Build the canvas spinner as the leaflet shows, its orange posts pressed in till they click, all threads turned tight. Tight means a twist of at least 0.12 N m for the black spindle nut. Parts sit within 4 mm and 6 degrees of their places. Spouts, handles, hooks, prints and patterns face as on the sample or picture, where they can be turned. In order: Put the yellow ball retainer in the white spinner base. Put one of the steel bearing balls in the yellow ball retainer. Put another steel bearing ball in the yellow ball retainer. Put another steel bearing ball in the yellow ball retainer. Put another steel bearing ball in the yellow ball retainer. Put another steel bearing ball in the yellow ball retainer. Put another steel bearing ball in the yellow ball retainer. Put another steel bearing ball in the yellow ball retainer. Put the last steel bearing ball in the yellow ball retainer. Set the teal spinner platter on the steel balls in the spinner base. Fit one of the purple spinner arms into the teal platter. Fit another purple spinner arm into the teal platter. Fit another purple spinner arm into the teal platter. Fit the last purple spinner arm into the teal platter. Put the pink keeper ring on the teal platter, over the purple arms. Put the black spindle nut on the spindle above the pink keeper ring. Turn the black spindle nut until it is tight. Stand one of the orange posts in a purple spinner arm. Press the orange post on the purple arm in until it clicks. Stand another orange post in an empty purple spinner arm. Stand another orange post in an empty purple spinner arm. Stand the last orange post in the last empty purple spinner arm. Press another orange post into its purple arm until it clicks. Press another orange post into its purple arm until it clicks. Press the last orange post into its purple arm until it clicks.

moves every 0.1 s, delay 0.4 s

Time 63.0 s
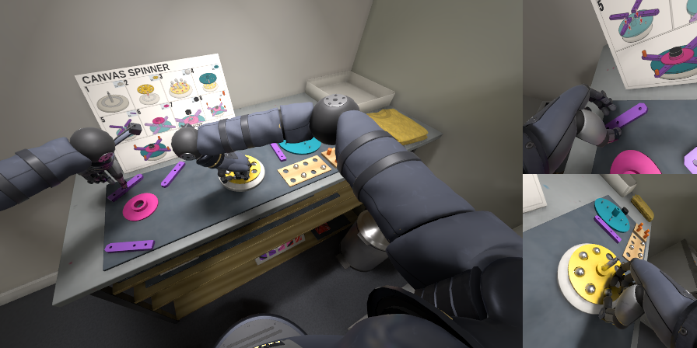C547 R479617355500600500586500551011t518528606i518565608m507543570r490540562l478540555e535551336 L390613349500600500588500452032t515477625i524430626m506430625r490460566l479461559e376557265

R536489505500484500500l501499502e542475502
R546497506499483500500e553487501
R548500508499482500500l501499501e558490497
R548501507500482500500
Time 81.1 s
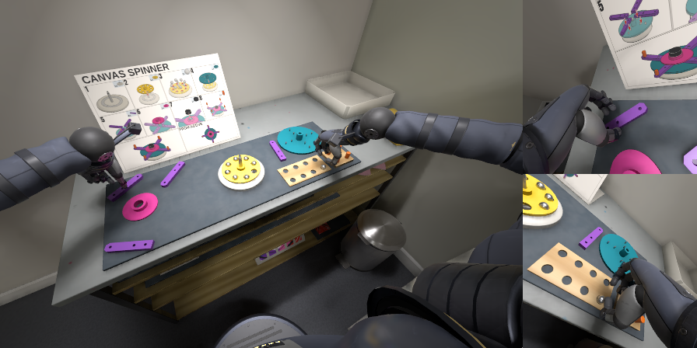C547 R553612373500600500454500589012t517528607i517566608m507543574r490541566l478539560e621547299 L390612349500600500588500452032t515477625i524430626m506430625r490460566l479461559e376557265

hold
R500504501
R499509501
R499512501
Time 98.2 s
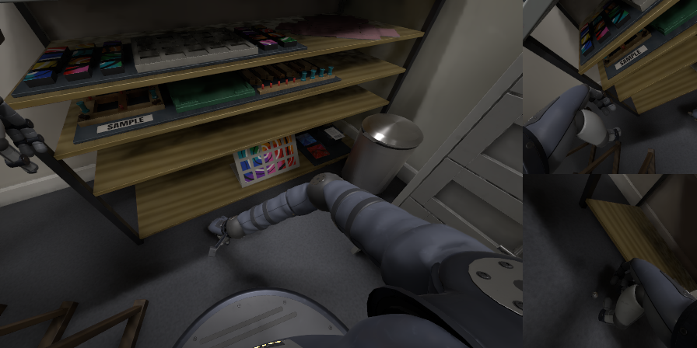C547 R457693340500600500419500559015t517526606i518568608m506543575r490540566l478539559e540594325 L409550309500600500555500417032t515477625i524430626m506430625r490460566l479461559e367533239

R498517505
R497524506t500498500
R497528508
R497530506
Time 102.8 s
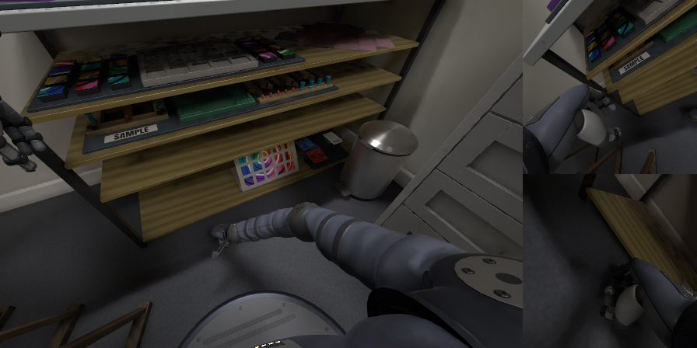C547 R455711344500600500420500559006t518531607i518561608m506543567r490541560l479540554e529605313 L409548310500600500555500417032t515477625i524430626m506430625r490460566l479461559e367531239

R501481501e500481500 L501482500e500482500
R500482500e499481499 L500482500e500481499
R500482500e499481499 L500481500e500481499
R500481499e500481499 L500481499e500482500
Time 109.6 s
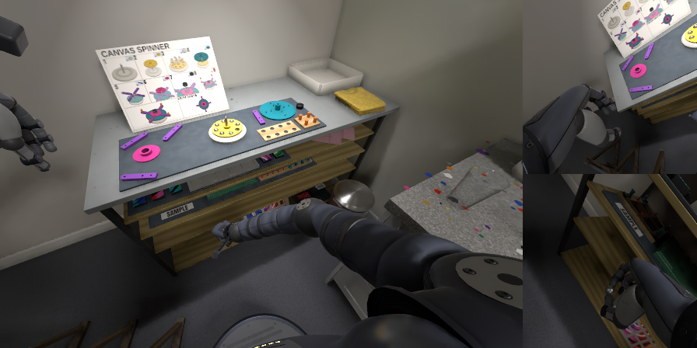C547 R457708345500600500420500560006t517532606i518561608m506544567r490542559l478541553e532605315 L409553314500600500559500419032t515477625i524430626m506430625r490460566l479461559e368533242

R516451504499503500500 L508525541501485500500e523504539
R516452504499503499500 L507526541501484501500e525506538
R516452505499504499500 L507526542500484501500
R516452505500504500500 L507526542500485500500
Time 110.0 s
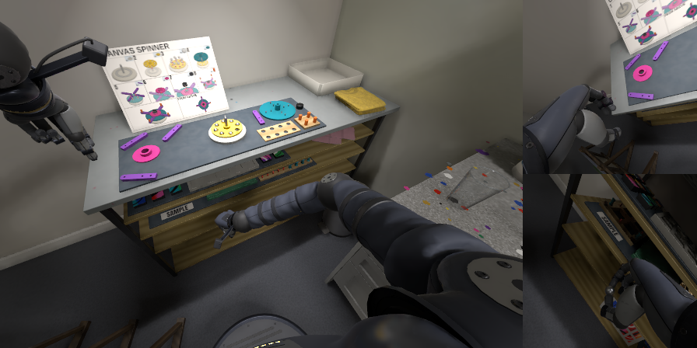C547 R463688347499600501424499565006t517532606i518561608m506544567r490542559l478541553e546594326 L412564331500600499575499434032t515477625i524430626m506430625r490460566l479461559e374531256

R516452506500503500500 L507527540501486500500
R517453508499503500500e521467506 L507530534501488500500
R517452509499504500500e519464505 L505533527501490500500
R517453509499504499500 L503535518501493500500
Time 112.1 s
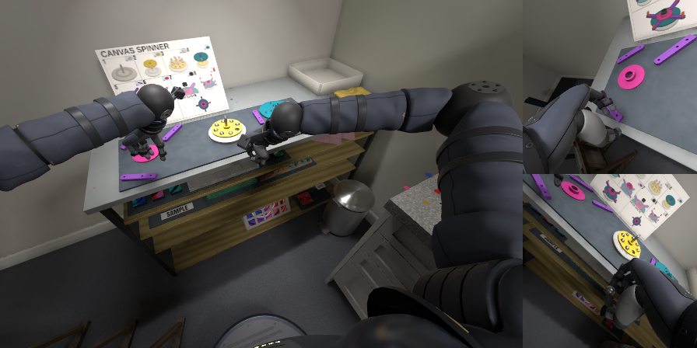C547 R494604363500600500441500581006t517532606i518561608m506544567r490542559l478541553e588542329 L418599365500600500596500471032t515477625i524430626m506430625r490460566l479461559e400547288

B543500499
B552500499
B558500499
R500499500 B562500499
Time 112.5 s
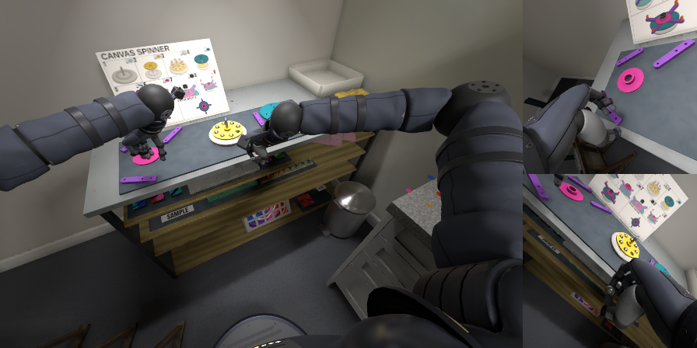C546 R494604364499600501441499581006t517532607i518561608m506544567r490542559l478541553e588542330 L418599365500600501596500471032t515477625i524430626m506430625r490460566l479461559e399547290

B562500499
B560500499
B555500499
B546500499
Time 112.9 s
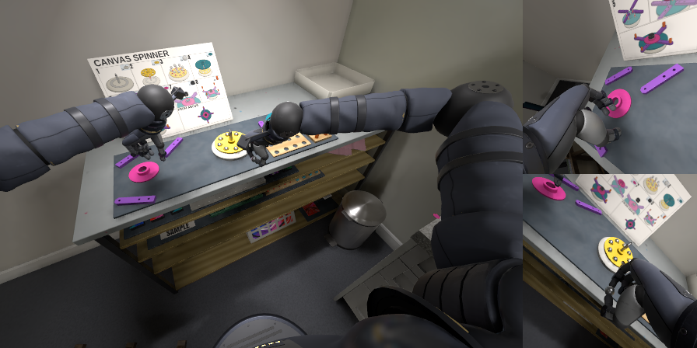C547 R494605364500600500441499581006t517532607i518561608m506544567r490542559l478541553e589542326 L418599365500600500596500471032t515477625i524430626m506430625r490460566l479461559e401547285

B536500499
B524500499
B511500500
hold
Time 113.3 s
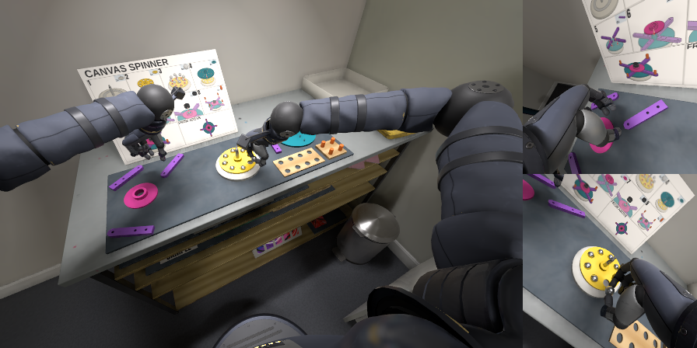C547 R494605363500600500441500581006t517532607i518561608m506544567r490542559l478541553e588542328 L418600364500600500596500471032t515477625i524430626m506430625r490460566l479461559e400547287

hold
B500500500
hold
hold
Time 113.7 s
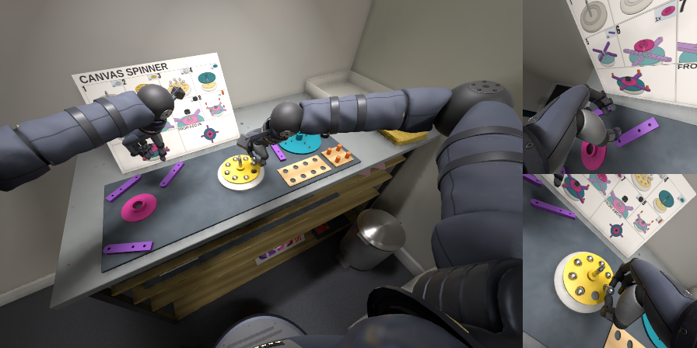C547 R494605363500600500441500581006t517532607i518561608m506544567r490542559l478541553e588542328 L418600364500600500596500471032t515477625i524430626m506430625r490460566l479461559e400547287

hold
hold
R499506499
R497515499
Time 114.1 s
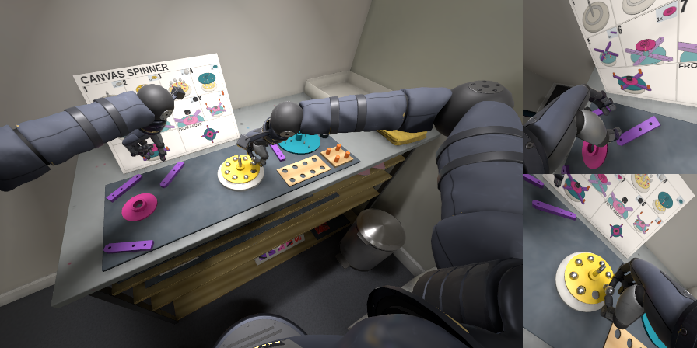C547 R494604363500600500441500581006t517532607i518561608m506544567r490542559l478541553e588542329 L418600364500600500596500471032t515477625i524430626m506430625r490460566l479461559e400547288

R497522500
R498523500
R499519499
R500513499i501497498
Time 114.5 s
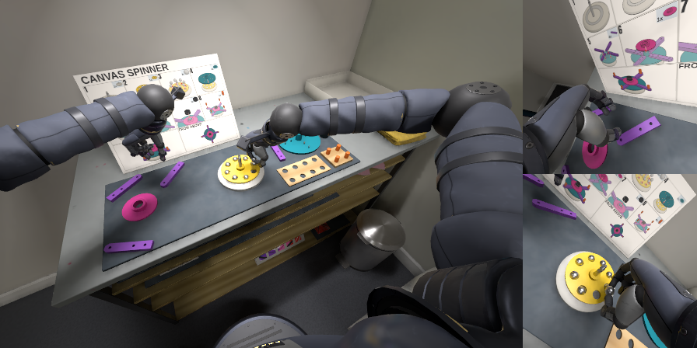C547 R494606364500600500441499580006t517532607i518561608m506544567r490542559l478541553e588543329 L418599365500600500596500471032t515477625i524430626m506430625r490460566l479461559e400547289

R500506499t500501500i500499500
R500501500t500499500i500501500
Rt500498500i500502500
Rt500496501i500503499
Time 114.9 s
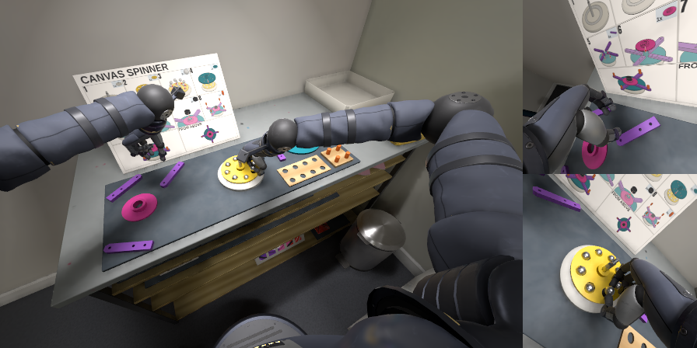C547 R493616363500600500441500581006t517532607i518561608m506544567r490542559l478541553e586548330 L418599365500600500596500471032t515477625i524430626m506430625r490460566l479461559e400547288

Rt500497500i500503500
Ri499503500m500500501r500500501l500500501
Rt500500499m500499504r500498503l501498503
R500499500m500499505r500499505
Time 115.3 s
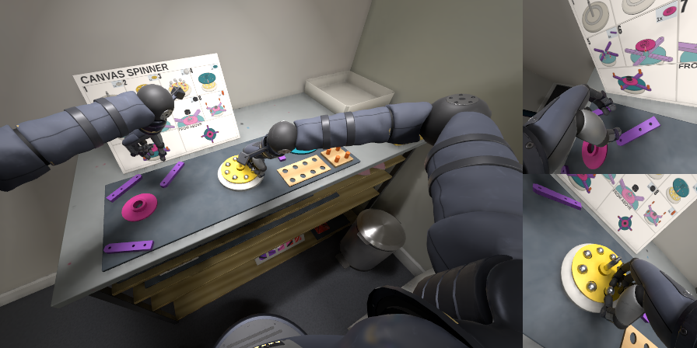C547 R493616363500600500441500581009t517530607i518563608m506544567r490542559l478541553e586548330 L418600365500600500596500471032t515477625i524430626m506430625r490460566l479461559e400547288

R500493500m500500505r500499505l500500503
R500484500m500500504r500501503l500500503
R501474501r500500502l500500502e501484498
R504467504l501499502
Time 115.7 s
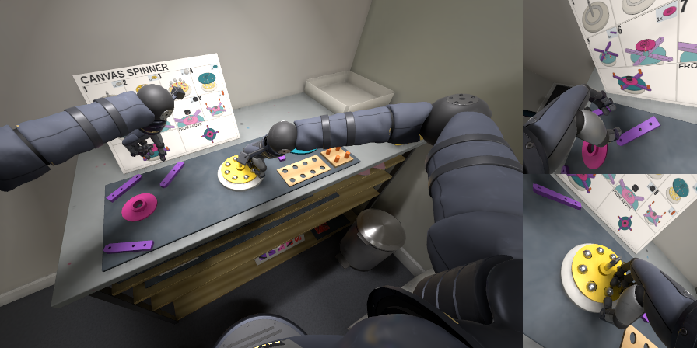C547 R493616363500600500441500581012t517528607i517566608m506543570r490540562l479540556e586548330 L418600365500600500596500471032t515477625i524430626m506430625r490460566l479461559e400547288

R514468515r500500501
R524475527
R530486535500501500500
R533495538
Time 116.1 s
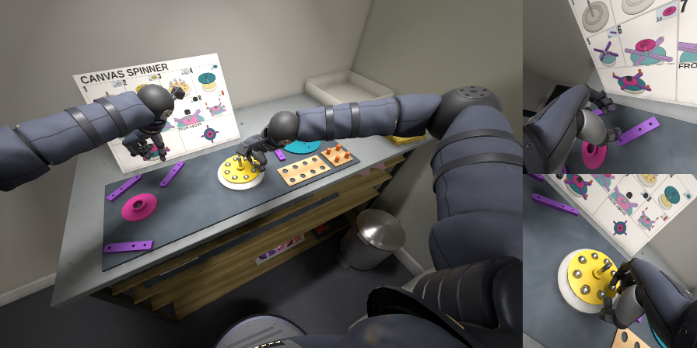C547 R494606364499600500441499580012t517528606i517566608m506543574r490540565l478539559e587543329 L418600365500600500596500471032t515477625i524430626m506430625r490460566l479461559e400547288

R534500538
R534500538e508501495
R533500538
R534499538500501500500
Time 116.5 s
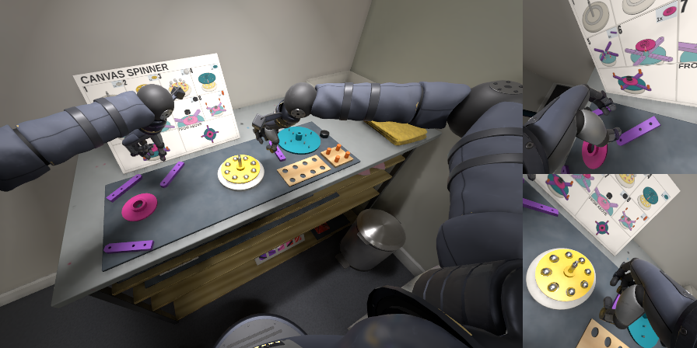C547 R506599378500600500441499581012t517528606i517566608m506543574r490541566l479539559e594542325 L418599365500600500596500471032t515477625i524430626m506430625r490460566l479461559e400547288

R534500538
R533501538
R531500536
R528500532
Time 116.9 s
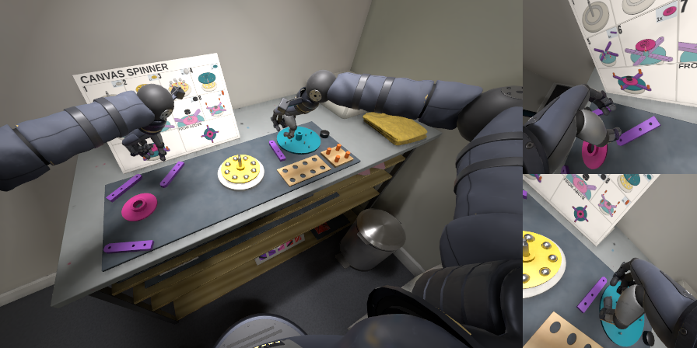C547 R519599393499600500441500581012t517528606i517566608m506543574r490541566l479539559e596542324 L418599365500600500596500471032t515477625i524430626m506430625r490460566l479461559e400547288

R519503522e493501504
R511507512e495500503
R505504505e498503502
Re500502500
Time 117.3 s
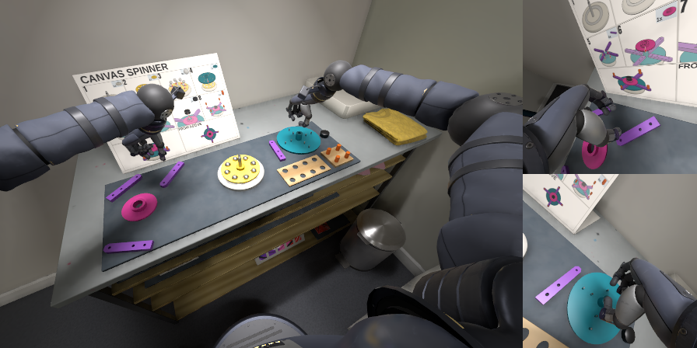C547 R534599410499600500442500581012t517528606i517566608m506543574r490541566l479539559e594546326 L418599365500600500596500471032t515477625i524430626m506430625r490460566l479461559e400546288

hold
hold
hold
Rt501498504i500503505m500500504
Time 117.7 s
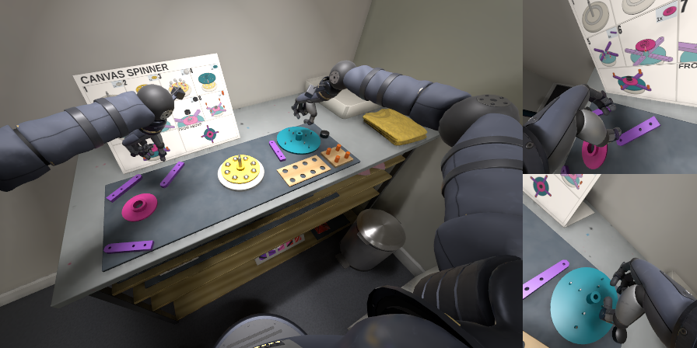C547 R537601414499600500442500581012t517528606i517566608m506543574r490541566l479539559e593547327 L418600365500600500596500471032t515477625i524430626m506430625r490460566l479461559e400547288

Rt501487514i500515515m499504521
Rt501475518i502529517m498525543
Rt500467513i505533510m500549545
Rt497473504i505523502m501558530
Ri505511498m502542510
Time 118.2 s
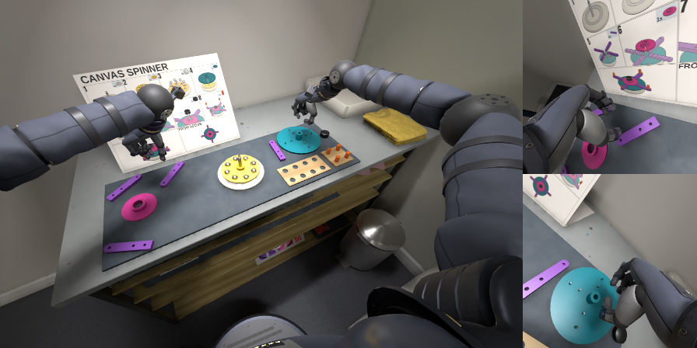C547 R537601414499600500442500581013t517528607i517567609m506543574r490541566l479539559e593546326 L418599365500600500596500471032t515477625i524430626m506430625r490460566l479461559e400547288

Rt497493498m501521501
hold
hold
R499503500t500509501i500495500m500494500
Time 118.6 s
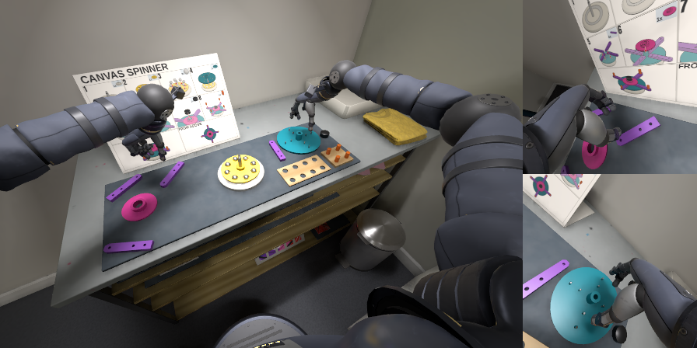C547 R537601414499600500442500581084t518495625i521603625m505586625r490541566l479539559e593546326 L418599365500600500596500471032t515477625i524430626m506430625r490460566l479461559e400547288

R499506500t500516501i500489500m500488499
R499508500t500515501m500489500
R500507500t500512500m500488500
R500507500t500512500i501493499m500488500
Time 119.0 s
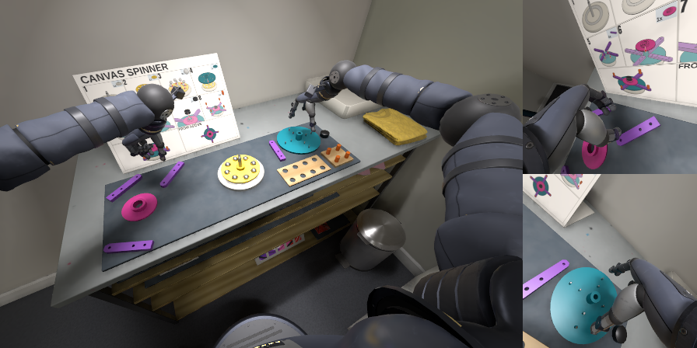C547 R537601414499600500442500581096t515488623i523603625m506606626r490541566l479539559e593546326 L418599365500600500596500471032t515477625i524430626m506430625r490460566l479461559e400547288

R499507500t500514500i500489500m500488500
R499510500t500513500i500488500m500488500
R499513500t500504500i500488500m500488500
R500517500t500502500i500495500m500495500
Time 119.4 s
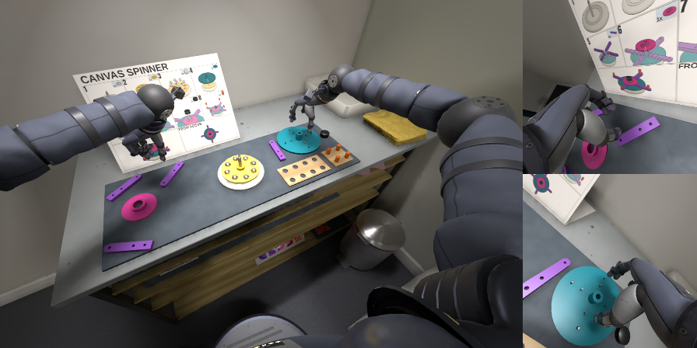C547 R537604414499600500442500581073t515505624i523592625m506594625r490541566l479539559e593548327 L418599365500600500596500471032t515477625i524430626m506430625r490460566l479461559e400547288

R500520500t500502500i500495500m500495500
R500519500t500499500i500499500m500499500
R500513500t500507499i500495500m500495499r500500499
R500506500t500501500i500498500m500499500r500499500
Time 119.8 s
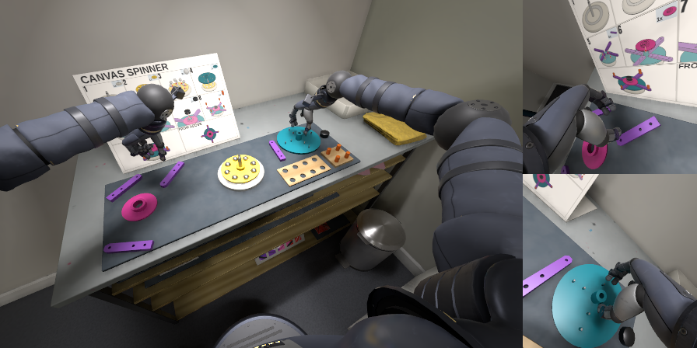C547 R536608414500600500442500581045t515519625i523579625m506579625r490541566l479539559e592550327 L418599365500600500596500471032t515477625i524430626m506430625r490460566l479461559e400547288

Rt501509498i500495499m500495499r500500499l500500499
Rt500499500i500501500m500501500r500500501l500500501
Rt500502500i500496500m500497500
Rt499501501m500496501l500500501
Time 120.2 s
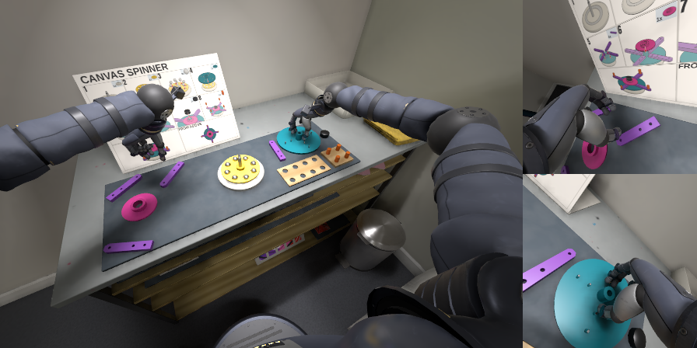C547 R537616414499600500442500582038t515521624i524573625m506573625r490540566l479539559e591553327 L418599365500600500596500471032t515477625i524430626m506430625r490460566l479461559e400547288

Ri500495500m500496500
Rt500504500i500495500m500495500
Rt500504500i500495500m500495500
Rt500504500i500495500
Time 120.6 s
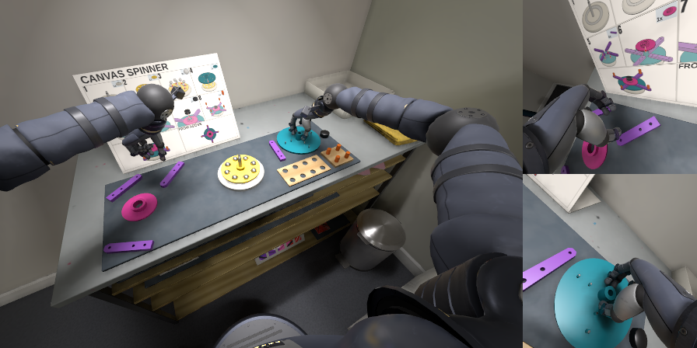C547 R536616414499600500442500582034t515523624i524572625m506572625r490540566l479539560e591553328 L418599365500600500596500471032t515477625i524430626m506430625r490460566l479461559e400547288

Rt500499500i500495500m500495500
Ri500495500m500495500
Ri500500499m500495500
Ri500502500m500495500
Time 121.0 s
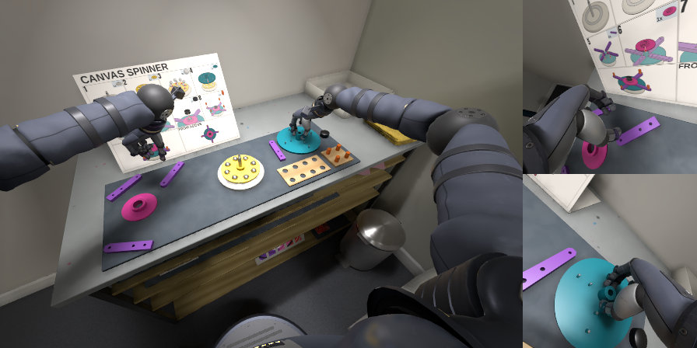C547 R536616414499600500442500582023t515527624i524565625m506565625r490540567l478539560e591553328 L418599365500600500596500471032t515477625i524430626m506430625r490460566l479461559e400547288

Rt501514496i499494498m500495497r500500498l500500499
Rt502525493i498487497m500491495r500500497l501500497
R500499499t502522494i499489497m500493496
R500492500t502523493i498489496m499491495r500500497l501501497
